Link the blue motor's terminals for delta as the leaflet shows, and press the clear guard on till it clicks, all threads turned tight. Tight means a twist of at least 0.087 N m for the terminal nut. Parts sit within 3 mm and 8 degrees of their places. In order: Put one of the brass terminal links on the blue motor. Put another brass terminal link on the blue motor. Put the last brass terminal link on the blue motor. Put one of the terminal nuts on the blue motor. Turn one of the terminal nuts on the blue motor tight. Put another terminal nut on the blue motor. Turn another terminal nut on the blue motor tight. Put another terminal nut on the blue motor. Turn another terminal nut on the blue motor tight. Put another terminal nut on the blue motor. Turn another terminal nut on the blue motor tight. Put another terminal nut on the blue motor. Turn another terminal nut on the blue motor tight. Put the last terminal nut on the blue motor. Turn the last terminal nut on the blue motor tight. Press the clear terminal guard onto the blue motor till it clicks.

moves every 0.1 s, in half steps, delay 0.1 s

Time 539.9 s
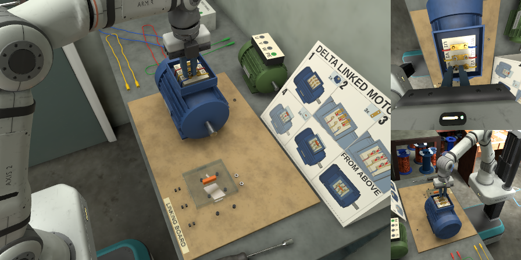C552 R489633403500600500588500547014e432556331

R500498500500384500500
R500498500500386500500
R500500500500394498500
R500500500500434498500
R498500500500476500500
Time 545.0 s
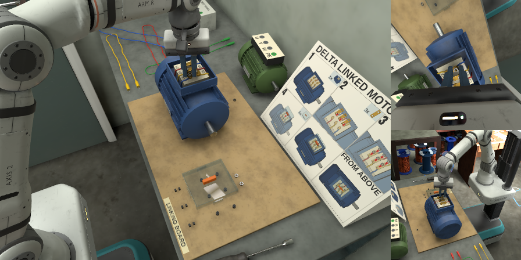C552 R489633403500600500401500486014e432557331

R500500500500384500500
R500500500500386500500
R500500500500386500500
R500500500500384500500
R500500500500384498500
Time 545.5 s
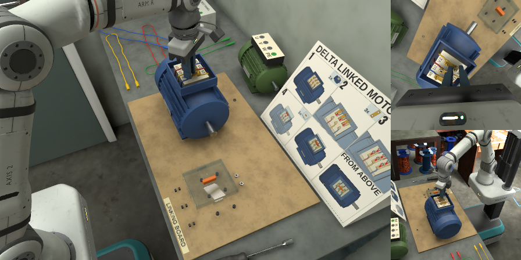C552 R489633403500600500477500403014e432557331

R500498500500386498500
R498498500500386500500
R500500500500386500500
R500500500500384498500
R500500500500384498500
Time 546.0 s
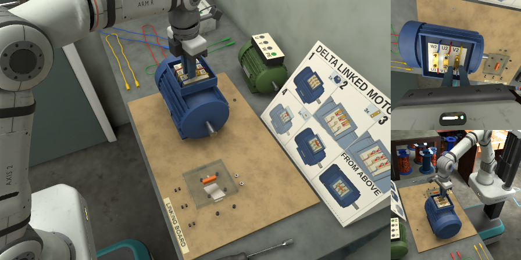C552 R489633403500600500576500435014e432557331

R500500500500386500500
R500500500500386500500
R500500498500384498500
R498498498500384498500
R500498500500386498500
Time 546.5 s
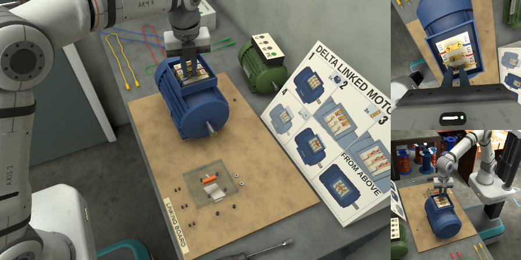C552 R489633403500600500593500538014e432556331

R500500500500386500500
R500500500500386500500
R500500500500386498500
R500500500500392498500
R500498500500432500500
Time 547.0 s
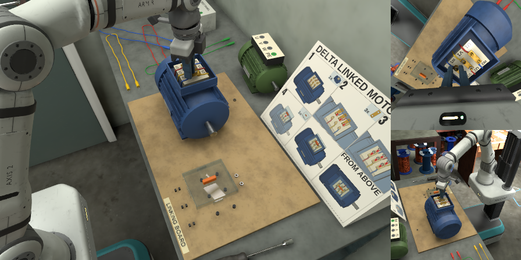C552 R489633403500600500511500599014e432557331

hold
hold
hold
R498500500500500500486
hold
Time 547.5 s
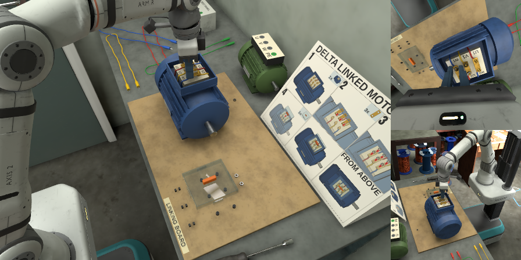C552 R489633403500600500491500600014e432557332

hold
hold
R500500498500526500500
R500500498500572500500
R500500498500604500500
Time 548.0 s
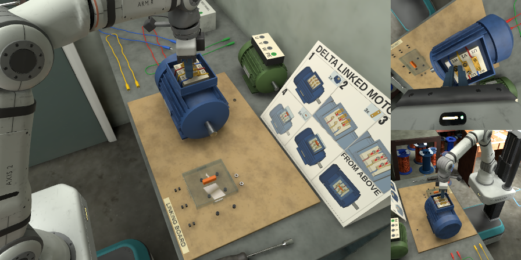C552 R489633403500600500516500599009e432557331

R500500498500614502500
R500500496500616502500
R500500496500616502500
R500500496498616502500
R500500496498616502500
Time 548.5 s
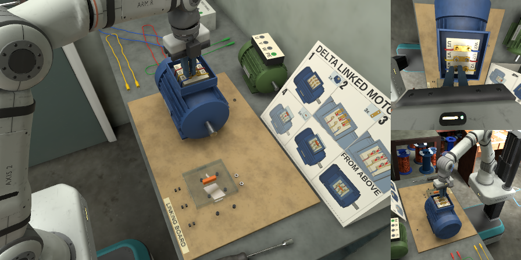C552 R489633403500600501590499543009e432556331

R500500496498616502500
R500500496498616502500
R498500496498616502500
R498500496498616502500
R498500496500616502500
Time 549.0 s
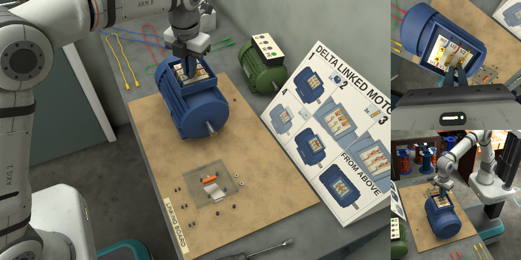C552 R489633403500600500572500431009e432557331

R498500496500616502500
R498500496500616502500
R498500496500616502500
R498500498500616502500
R498500498500616502500
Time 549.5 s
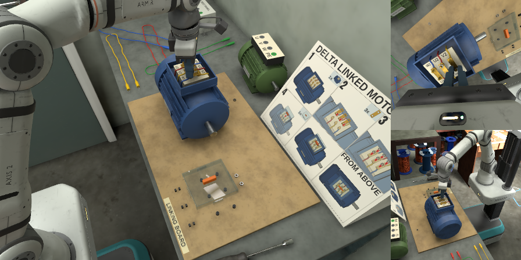C552 R489633403501600500472501404009e432556331

R498500498500616502500
R498500498500616502500
R498500498500616502500
R498500498500616502500
R498500498500614502500
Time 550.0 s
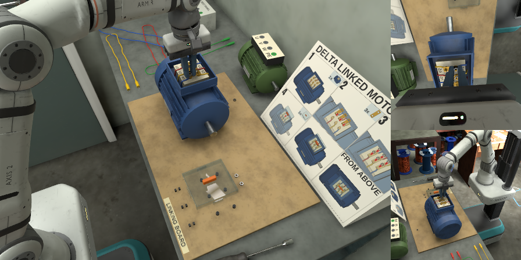C552 R489633403500600500405500470009e432556331

R498500498500614502500
R498500498500590502500
R500500498500544500500
R500500498500512500500
hold
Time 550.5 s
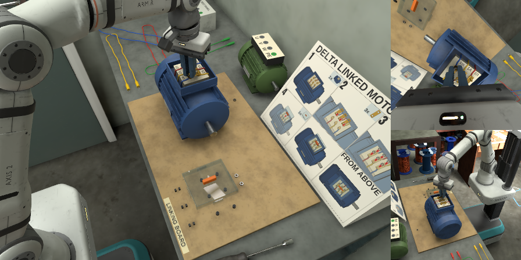C552 R489633403500600500409500542009e432556331

hold
R500500498500500500510
R500500498498500500505
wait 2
R500500500500474500500
R500500500500426500500
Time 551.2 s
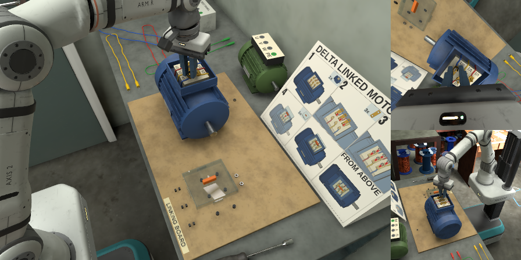C552 R489633403500600500408500540014e432557331

R500500500500396500500
R500498500500386500500
R498498500500384500500
R498500500500386500500
R500500500500386500500
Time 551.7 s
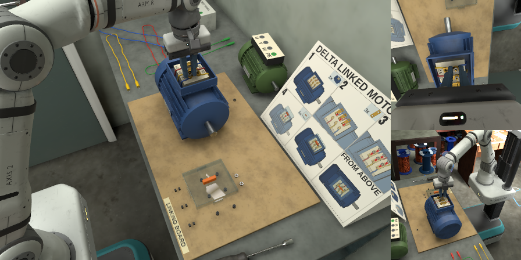C552 R489633403500600500417500445014e432557332

R500500500500384500500
R500500500502384498500
R500498500502386498500
R500498500500386500500
R500500500498386500500
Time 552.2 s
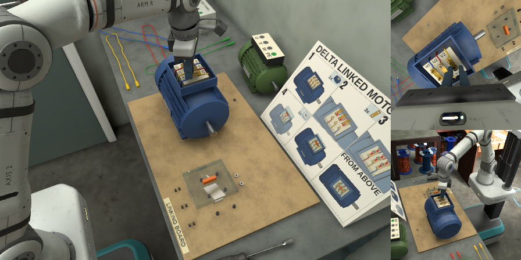C552 R489633403500600500510500401014e432556331

R500500500500384498500
R500498500500384498500
R500498498500386498500
R500500500500386500500
R500500500500386500500
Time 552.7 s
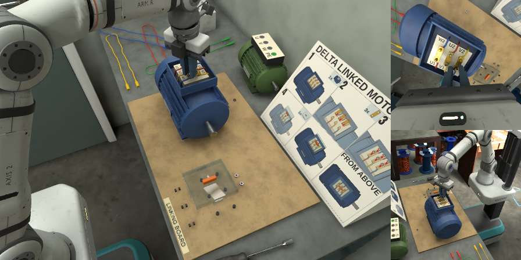C552 R489633403500600500593500463014e432556331

R500500500500384498500
R500500500500384498500
R500498500500386498500
R500500500500386500500
R500500500500384500500
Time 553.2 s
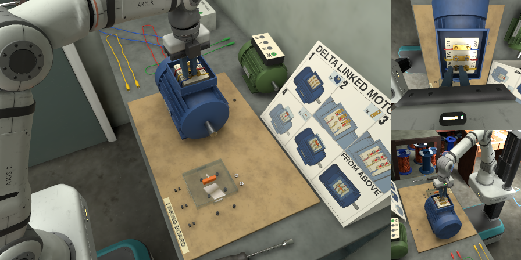C552 R489633403500600500576500565014e432557331

R500500498500384498500
R500498498500386498500
R498498500500412500500
R498500500500458500500
R500500500
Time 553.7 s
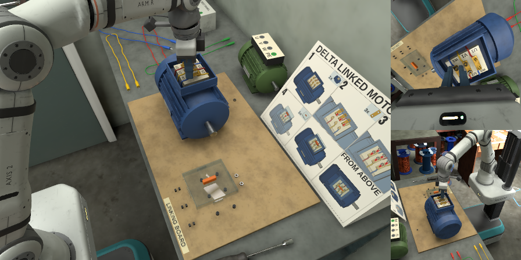C552 R489633403500600500492500600014e432557331

hold
hold
R500500500500500500486
hold
hold
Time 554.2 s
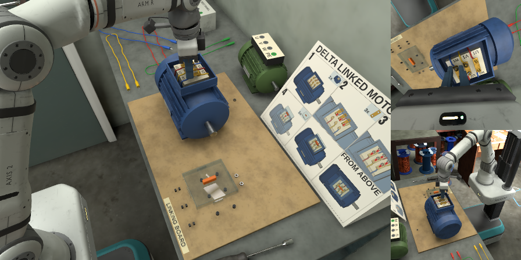C552 R489633403500600500491500600010e432557332

hold
R500500498500524500500
R500500498500568500500
R500500498500598500500
R500500498500606502500
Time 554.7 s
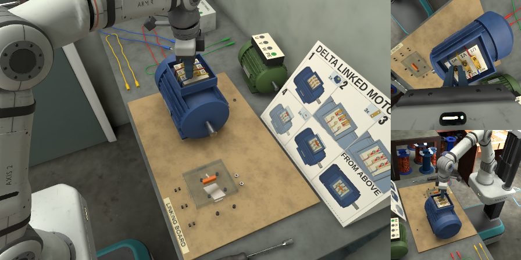C552 R489633403500600500514500599009e432557331

R500500498500608502500
R500500498500608502500
R500500498498608502500
R500500498498610502500
R500500498500610500500
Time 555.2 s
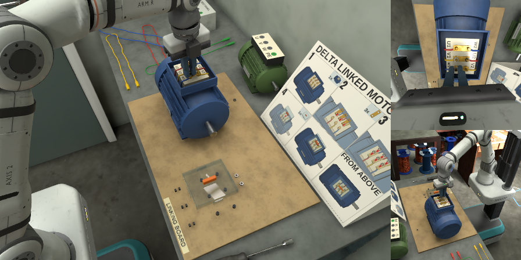C552 R489633403500600500595500531009e432557332

R500500498500608500500
R500500498500606502500
R500500498500606502500
R500500498500606502500
R500500498500608502500
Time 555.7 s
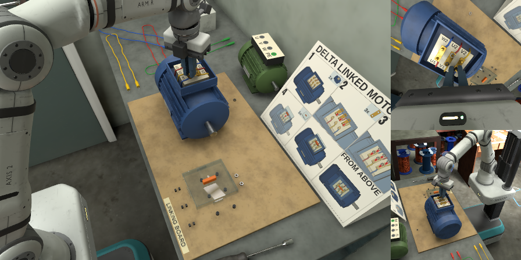C552 R489633403500600500583500443009e432557331

R500500498498608502500
R500500498498606502500
R500500498500606502500
R500500498500608500500
R500500498500598500500
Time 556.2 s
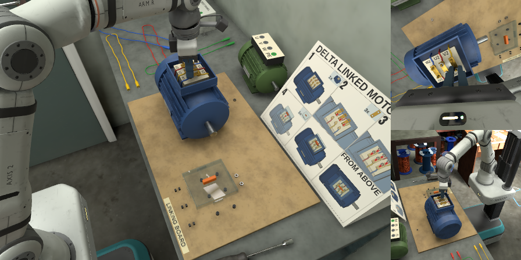C552 R489633403500600500485500401009e432557332

R500500498500580500500
R500500498500562500500
R500500498500548500500
R500500500500532500500
hold
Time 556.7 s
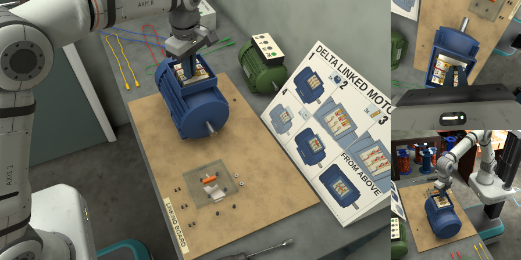C552 R489633403500600500430500429009e432557332

hold
hold
R500500500500514500500
R500500500500526500500
R500500500500520500500
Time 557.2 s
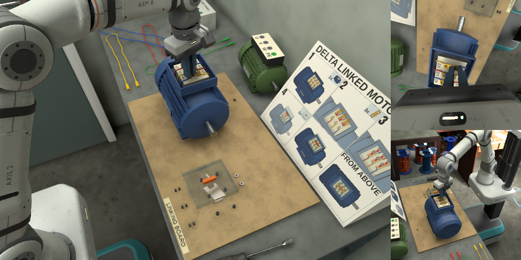C552 R489633403500600500424500436009e432557332

hold
hold
R500500500500502500510
R500500500500502500507
hold
hold
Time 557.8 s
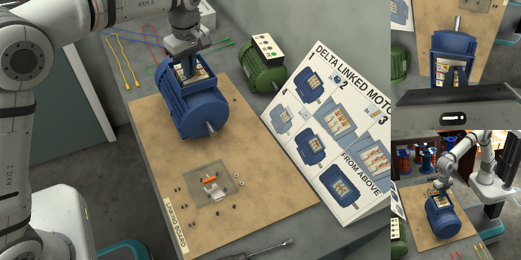C552 R489633403500600500420500440015e432557332

R500496500
R498480500
R502466496500498500500
R513466479500494500500
R527478458500488500500
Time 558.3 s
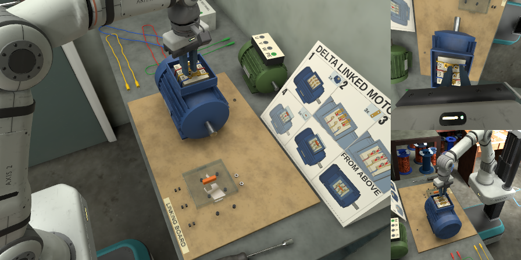C552 R489629403500600500420500440016e432556331

R540498439500474500500
R549514424500462500500
R554524416500456500500
R558530412500452500500
R558532412500450500500
